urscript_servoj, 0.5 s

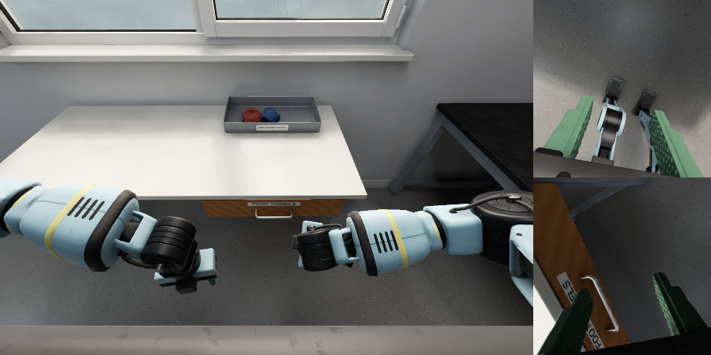R joints 87 29 -110 113 29 -80 20, 437 -117 783, 49 -8 -87, -86 15 -49, 60. L joints 104 40 -119 130 -114 69 -75, 312 164 830, -1 1 -100, 17 -99 -1, 55. Torso joints 462. Base. Head 0 48. Camera 157 0 1377, 67 0 -74, 0 -100 0
servoj([1.5261, 0.5053, -1.9124, 1.9701, 0.5146, -1.3900, 0.3420]) # right
rq_move(116) # right
servoj([1.8182, 0.6960, -2.0689, 2.2619, -1.9955, 1.2099, -1.3090]) # left
rq_move(127) # left
set_torso([0.462])
set_base([0.000, 0.000, 0.0000])
set_head([0.0005, 0.8371])

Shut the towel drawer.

halt
